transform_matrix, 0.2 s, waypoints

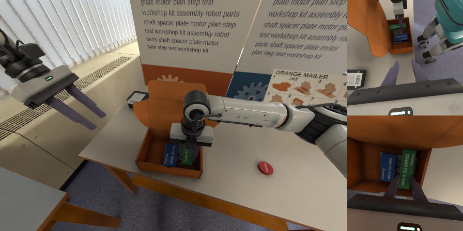R 375 -57 870, -1 0 -100, -15 -99 0, 39. L 418 255 1035, -6 -50 -87, -99 13 0, 44. Base. Head 0 44. Camera 152 0 1312, 72 0 -69, 0 -100 0
right matrix: 0.989 -0.148 -0.010 0.375 -0.148 -0.989 -0.003 -0.057 -0.009 0.005 -1.000 0.870; gripper: 0.039
left matrix: -0.110 -0.992 -0.064 0.418 -0.858 0.128 -0.497 0.255 0.501 0.000 -0.865 1.035; gripper: 0.044
base: 0.000 0.000 0.000
head: -0.001 0.768

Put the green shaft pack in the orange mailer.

right matrix: 0.988 -0.152 -0.004 0.375 -0.152 -0.988 -0.001 -0.057 -0.004 0.002 -1.000 0.836; gripper: 0.029
left matrix: -0.111 -0.992 -0.064 0.418 -0.858 0.128 -0.498 0.256 0.502 0.000 -0.865 1.035
